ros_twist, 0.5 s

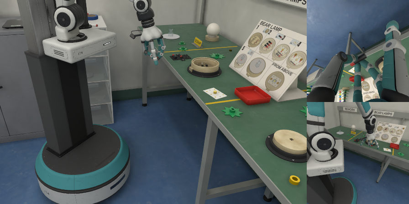R 451 175 935, 26 11 -96, 61 75 25, 10, tips 0 -14 146, 100 -32 140, 9 10 146, -8 9 146, -88 -29 145. Base. Camera 1114 -831 1387, -48 71 -51, 82 57 2

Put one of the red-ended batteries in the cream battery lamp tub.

twist: {linear: {x: 0.008, y: 0.004, z: -0.005}, angular: {x: 0.00, y: 0.00, z: 0.00}}
gripper: {position: 0.000}
thumb: {thumb_x: 0.000, thumb_y: 0.000, thumb_z: 0.000}
index: {index_x: 0.000, index_y: 0.000, index_z: 0.000}
middle: {middle_x: 0.002, middle_y: 0.000, middle_z: 0.002}
ring: {ring_x: 0.000, ring_y: 0.000, ring_z: 0.000}
little: {little_x: 0.000, little_y: 0.000, little_z: 0.000}
cmd_vel: {linear: {x: 0.201, y: 0.141}, angular: {z: 0.000}}
